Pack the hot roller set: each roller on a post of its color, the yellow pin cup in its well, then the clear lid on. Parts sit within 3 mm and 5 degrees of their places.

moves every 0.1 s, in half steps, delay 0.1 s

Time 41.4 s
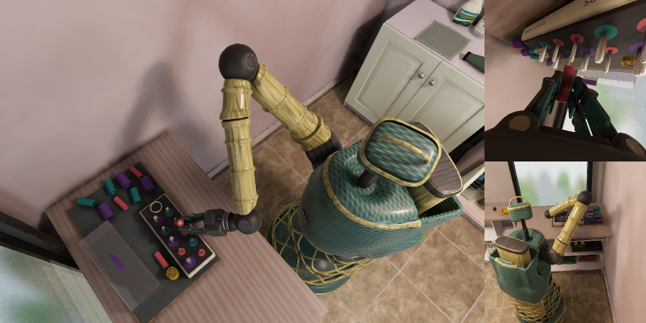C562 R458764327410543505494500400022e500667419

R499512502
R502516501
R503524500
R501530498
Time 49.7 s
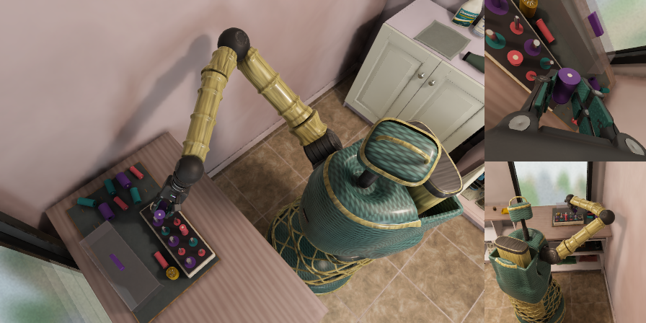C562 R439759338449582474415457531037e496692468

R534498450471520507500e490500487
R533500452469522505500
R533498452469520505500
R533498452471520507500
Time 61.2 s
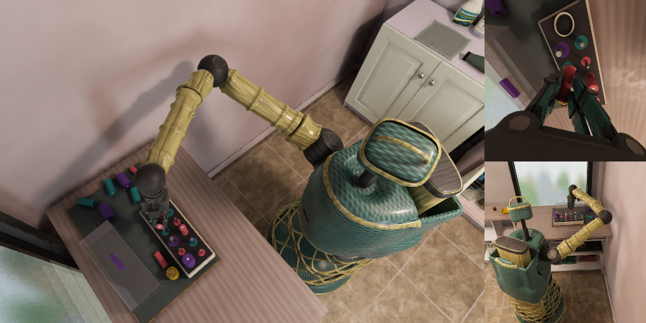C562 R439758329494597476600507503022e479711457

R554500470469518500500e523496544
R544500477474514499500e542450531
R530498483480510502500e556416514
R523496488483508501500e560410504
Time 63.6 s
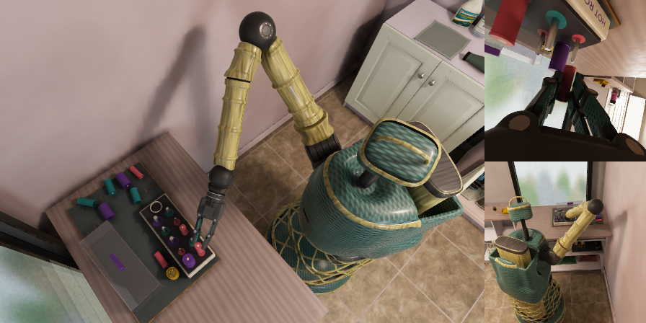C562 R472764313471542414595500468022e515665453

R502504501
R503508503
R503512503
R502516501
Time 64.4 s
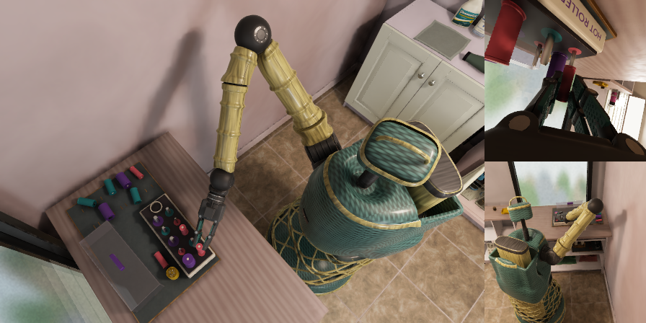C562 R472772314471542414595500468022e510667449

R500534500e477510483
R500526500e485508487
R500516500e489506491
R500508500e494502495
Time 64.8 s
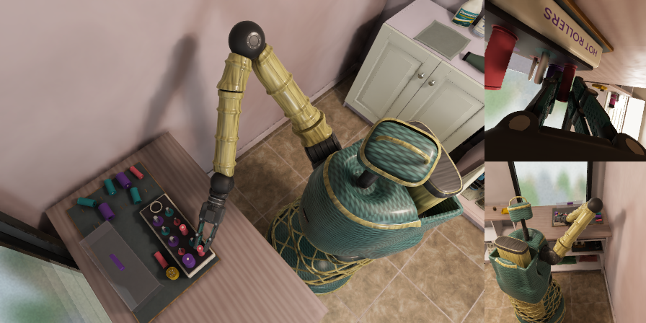C562 R472778314471542414595500468022e506669446

Re497500497
hold
hold
R500500500500500500500
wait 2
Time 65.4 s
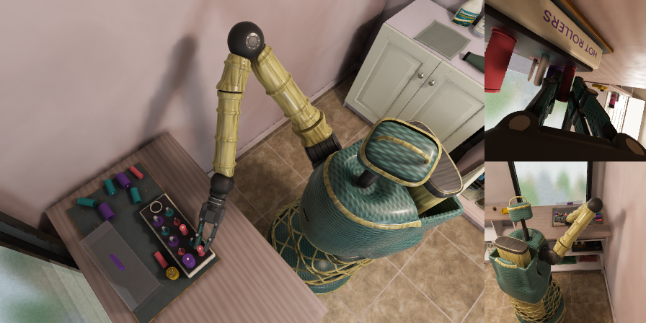C562 R472778314471542414595500468022e506669446

hold
R501500498500500500513
hold
hold
hold
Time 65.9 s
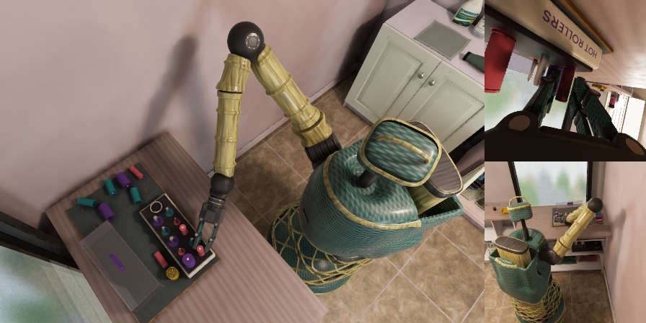C562 R472778314471542414595500468035e506669446

R500496500
R500488500
R500476500
R500460500
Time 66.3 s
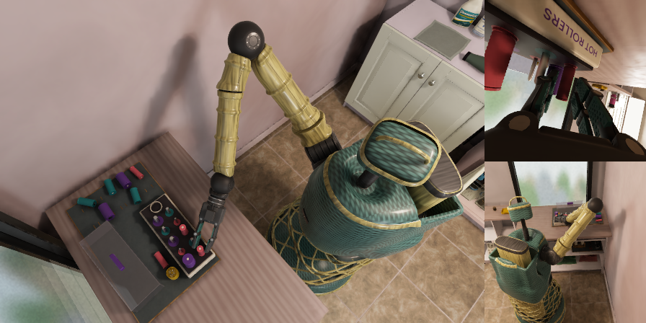C562 R472777314471542414595500468035e508668448

R499448502503500500500
R491446508506498500500
R477450517511496499500
R455464535523496498500
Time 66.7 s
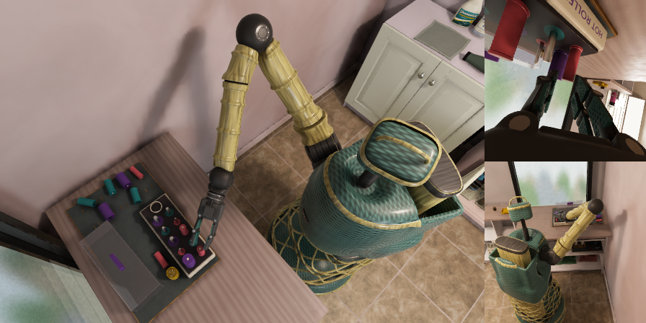C562 R471766315472545415595501469035e515666456

R438478547530492499500
R428490554533488499500
R422502560533488499513
R422504560530486499500
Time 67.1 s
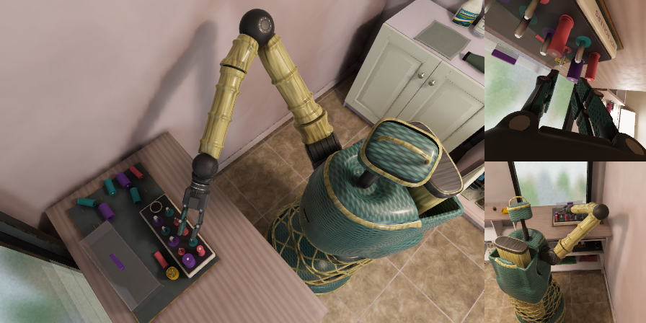C562 R456762326478562425597506477035e512676469

R425502557528482501500
R424502559526480501500
R424502559523480501500
R425502557520478501500
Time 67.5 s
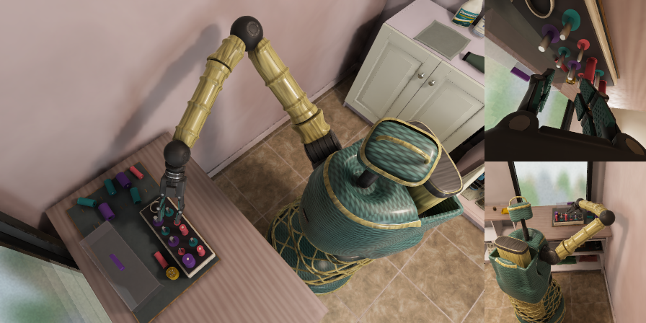C562 R439762339487576437599510492048e505689475

R425504557519476503500
R422508557519476503500
R422514557516474503500
R425528557515474505500
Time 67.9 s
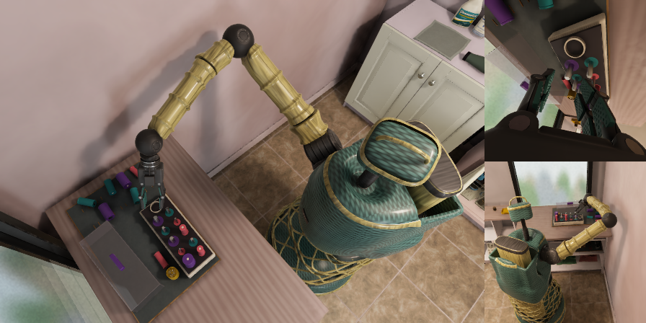C562 R422764351497584446599511512048e497697474

R424544559512472505500
R424554556510472506500
R430558551509474505500
R444556541507478504500
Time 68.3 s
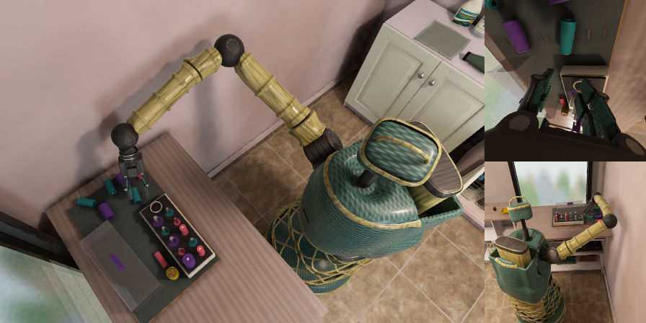C562 R405773364505588453593513534048e489706471

R461548527505484504500
R481536513503492503500
R495520503
R501508498
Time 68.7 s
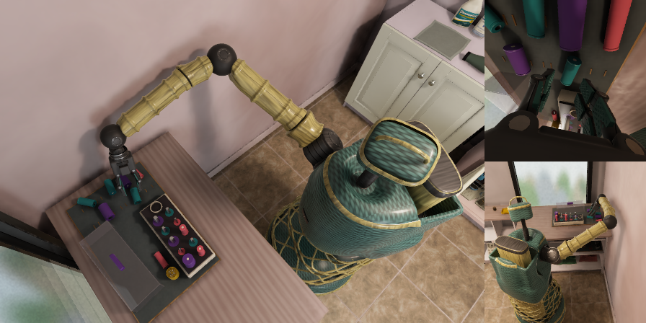C562 R398783370509590457589513544048e485711469

hold
hold
R501508498500500503500
R501520498
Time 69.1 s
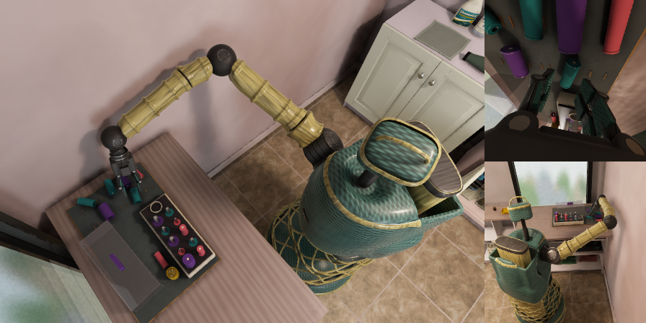C562 R398784369508590457589513543048e485711469

R500530500
R500534500
R501530498
R501524498
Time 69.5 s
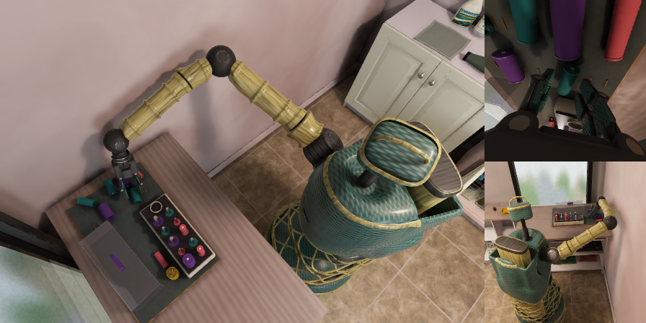C562 R398790369507590457589514543048e484714470

hold
R500502500
R500498500502500501473
hold
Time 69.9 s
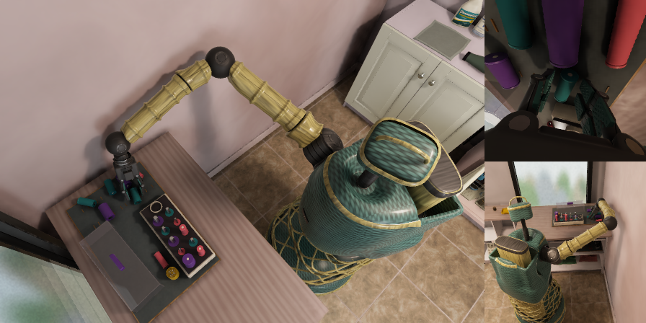C562 R398793370507590457589514543048e484714470

hold
R501500498
hold
hold
R503492497499498502500
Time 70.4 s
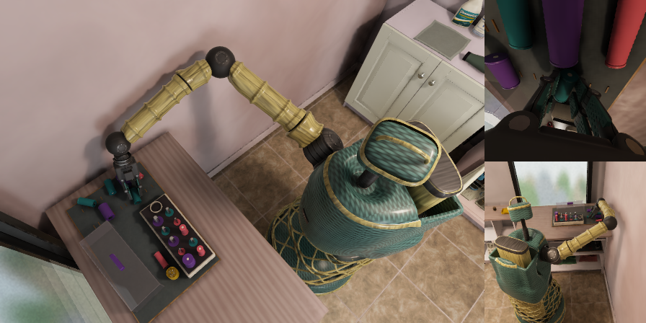C562 R398793370507590457589514543029e484714469

R505480497500498503500
R510462495505494510500
R516450490510490516500
R524440487515486523500
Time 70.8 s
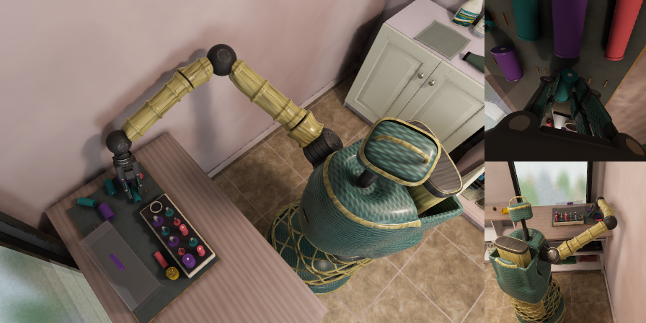C562 R400786369502592460586519548029e487709470

R530434486518482526500
R531430485518482526500
R530432483516482527500
R530438483516482527500
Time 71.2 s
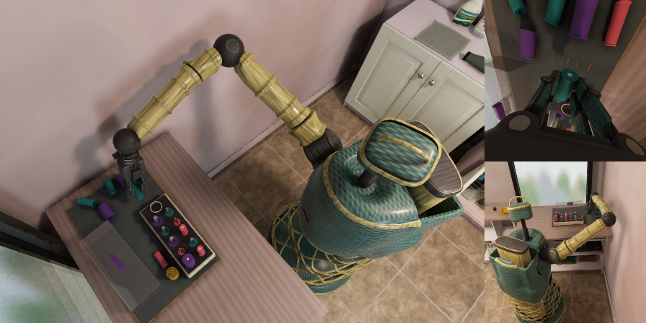C562 R407771365487595471573529562029e494697469

R530446483516482527500
R530460483516482527500
R529476485516482527500
R529488485518482528500
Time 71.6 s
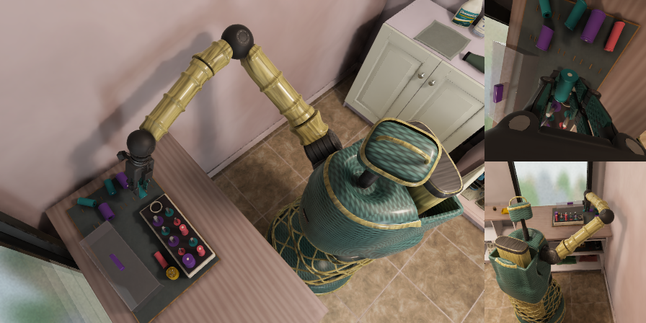C562 R413763362471593480557534575029e501687468

R530496483516482527500
R531498482516482527500
R531498485516482527500
R530498483516482527500
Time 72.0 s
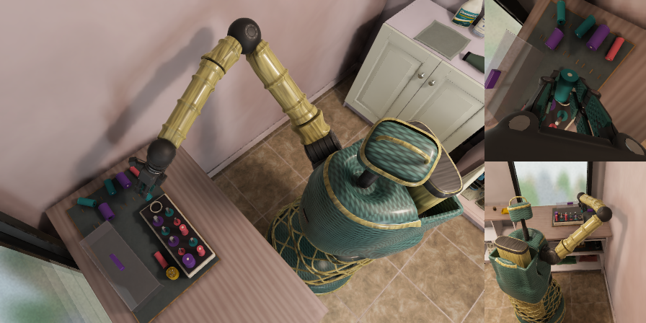C562 R420762359454587486538534586029e507679466

R530498483516482527500
R530498483516484527500
R530498483516484527500
R530500483518482528500
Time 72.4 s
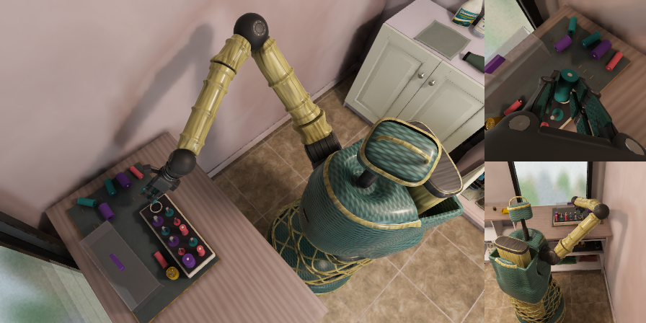C562 R426762356438577488520530593029e512672462

R530498483518482528500
R531498482516482527500
R530498483516482527500
R530498483516482527500
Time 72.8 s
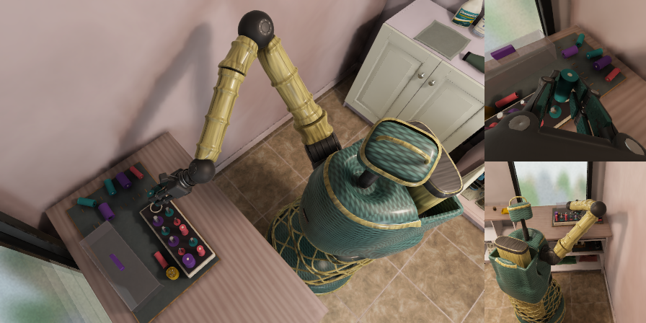C562 R433762352424564488501520598029e515667458

R530498483516482527500
R530498483516482527500
R529500485516484527500
R524506487513486522500
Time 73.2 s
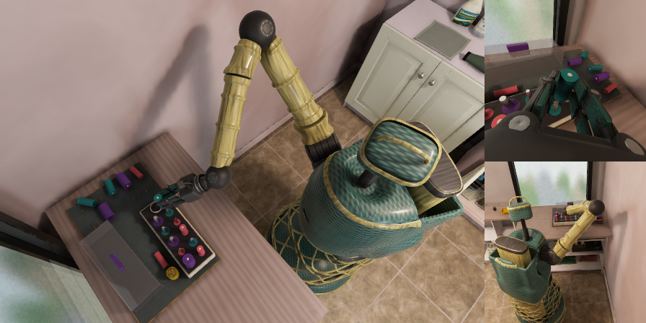C562 R439761349414549484485506599029e515665454

R518512489510490516500
R510514495505494510500
R503512497
hold
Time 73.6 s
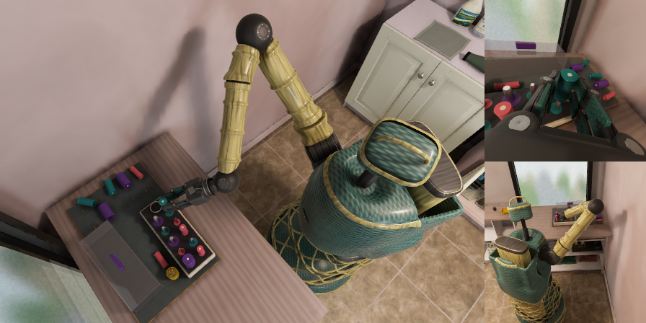C562 R442764348411542481479500598029e512666452

hold
hold
R502504501499500502500
R502508501497500503500
R500512500
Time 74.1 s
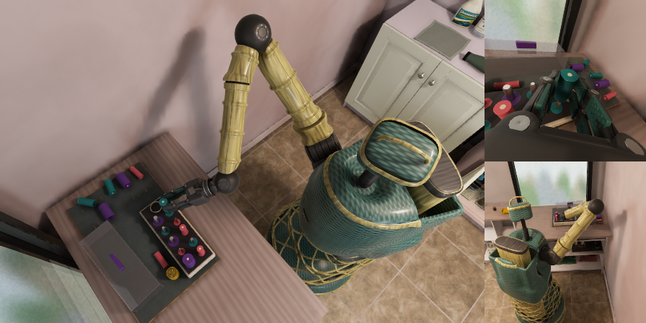C562 R442765348411541481479501598029e511668452

R500516500
R500522500502500501500
R500530500
R500536500
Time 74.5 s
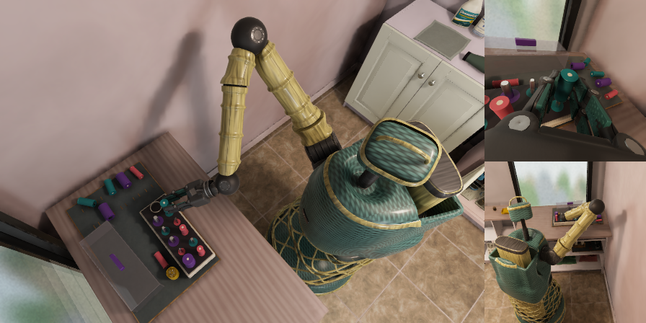C562 R442769348411541481479501598029e507670451

R500538500
R501534498
R501526498
R501514498
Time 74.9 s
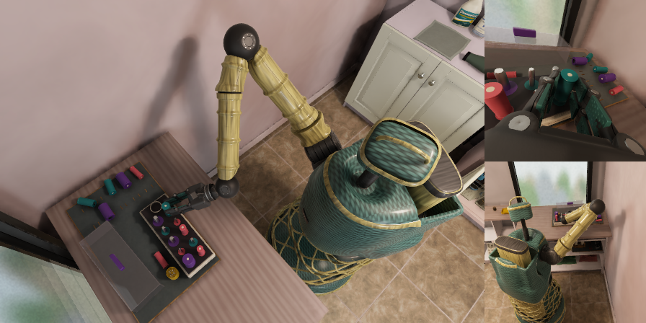C562 R442777348411541481479501598029e501674449

R500508500
R500504500
hold
hold
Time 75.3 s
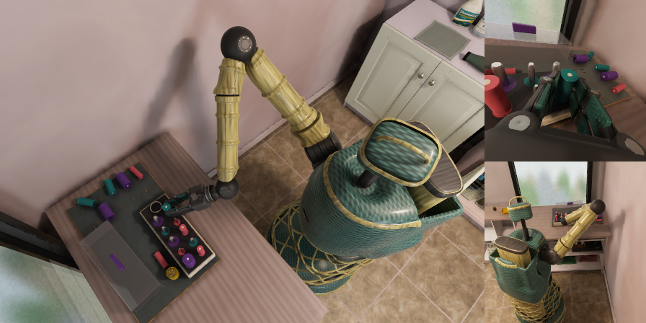C562 R442778348411541481479501598029e500675448

R501500498500500500513
hold
hold
hold
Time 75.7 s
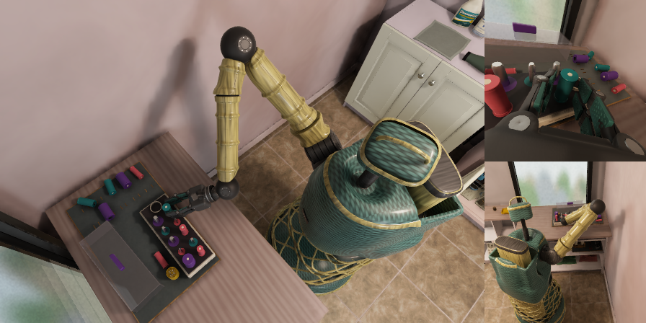C562 R442778348411541481479501598042e500675448

R500494500
R500486500
R500472500
R500458500
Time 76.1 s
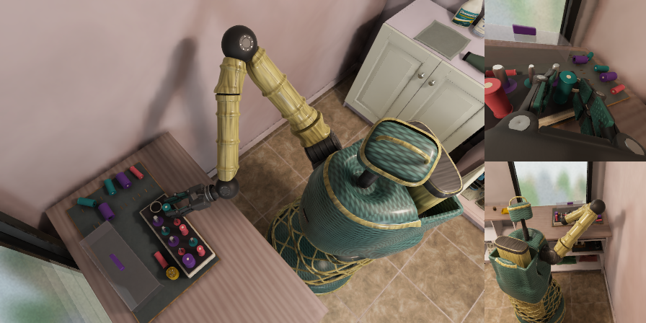C562 R442775348411541481479501598042e502674449

R500448500
R499444502498502499500e544470514
R491448508500506497500
R480458520500512494500
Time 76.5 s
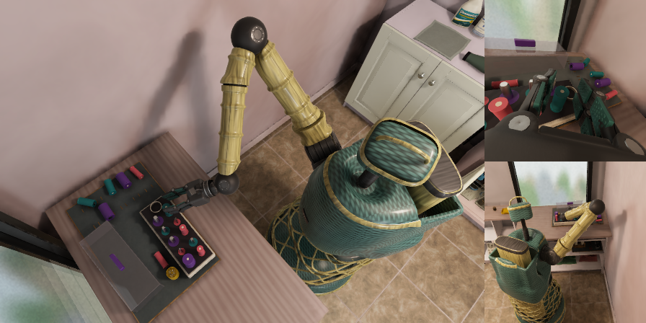C562 R441764349411541482481501598042e511668452

R466472534498520490500
R453486546496528486500
R449496551497532485500
R447500552497534485500
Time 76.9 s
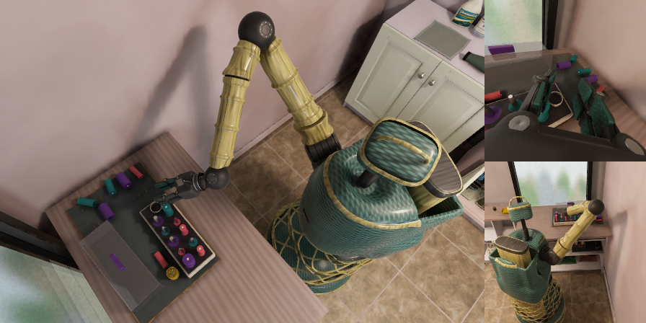C562 R431760358413550498500504600042e514665453

R448502555496534486500
R446504557497534485500
R446510554497532485500
R446520554497532485500
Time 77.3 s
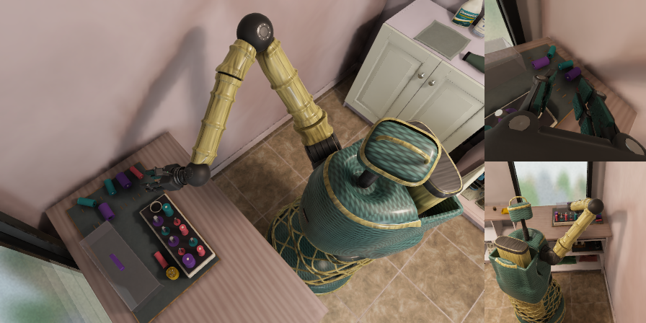C562 R419761370422560518526505597042e512666451

R448534555497534485500
R446546554496534486500
R447554552496534486500
R449558554497532485500
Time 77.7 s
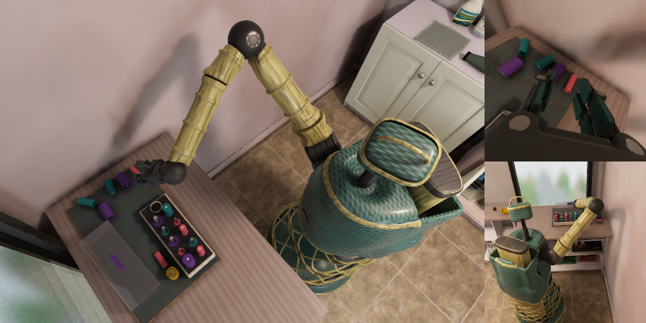C562 R407771382436569534550503587042e504672448

R454558548498528487500
R466552534498522490500
R481540523500514494500
R491528511500506497500
